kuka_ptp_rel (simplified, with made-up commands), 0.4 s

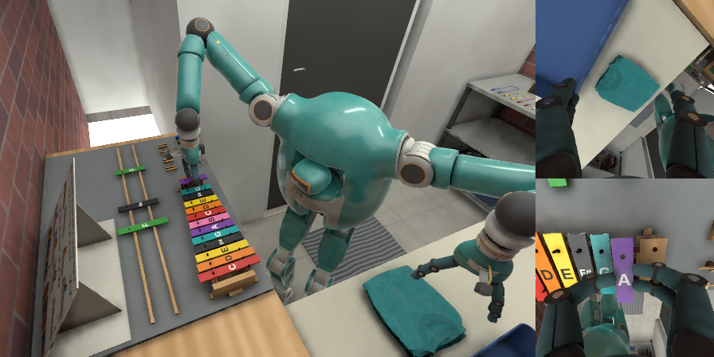R joints 42 128 -49 142 -80 52 -21, 253 -398 912, 1 -1 -100, -54 -84 0, 19, tips 0 -19 130, 12 17 131, -12 17 131. L joints 14 106 23 115 -66 101 -55, 339 402 1080, 0 0 -100, 0 -100 0, 126, tips 0 75 145, 12 -74 147, -12 -74 147. Torso joints 452. Base. Camera 853 219 1646, -67 -36 -65, -53 85 8

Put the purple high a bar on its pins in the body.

R: PTP_REL {A1 -1.63, A2 -1.59, A3 -0.61, A4 0.32, A5 -4.04, A6 -1.36, A7 2.61}
R: GRIP(4.0)
